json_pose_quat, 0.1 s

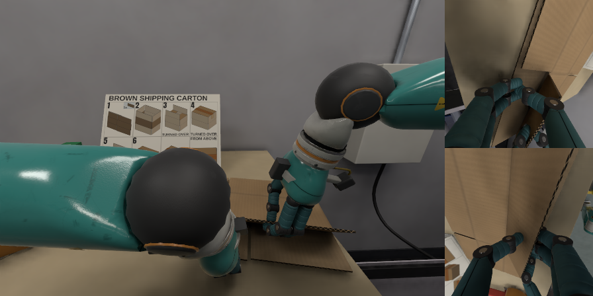R 462 -93 63, 24 23 -94, -97 -3 -25, 0, tips 0 -1 142, 12 14 146, -12 14 145. L 433 -9 27, 53 -16 -83, 85 13 52, 0, tips 0 1 143, 12 -2 145, -12 -2 146. Base. Head 0 20. Camera 201 0 298, 94 0 -34, 0 -100 0
{"right": {"position": [0.462, -0.093, 0.063], "rotation": [0.167, -0.719, 0.675, -0.008], "gripper": 0.000, "thumb": [0.000, -0.001, 0.142], "index": [0.012, 0.014, 0.146], "middle": [-0.012, 0.014, 0.145]}, "left": {"position": [0.433, -0.009, 0.027], "rotation": [0.263, 0.646, 0.705, 0.125], "gripper": 0.000, "thumb": [0.000, 0.001, 0.143], "index": [0.012, -0.002, 0.145], "middle": [-0.012, -0.002, 0.146]}, "base": [0.000, 0.000, 0.000], "head": [-0.001, 0.350]}

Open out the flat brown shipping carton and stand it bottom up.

{"right": {"position": [0.460, -0.092, 0.065], "rotation": [0.167, -0.721, 0.672, -0.005], "thumb": [0.000, 0.014, 0.134], "index": [0.012, -0.006, 0.137], "middle": [-0.012, 0.001, 0.139]}, "left": {"position": [0.434, -0.009, 0.018], "rotation": [0.262, 0.647, 0.705, 0.124], "thumb": [0.000, -0.014, 0.134], "index": [0.012, 0.010, 0.139], "middle": [-0.012, 0.011, 0.139]}}
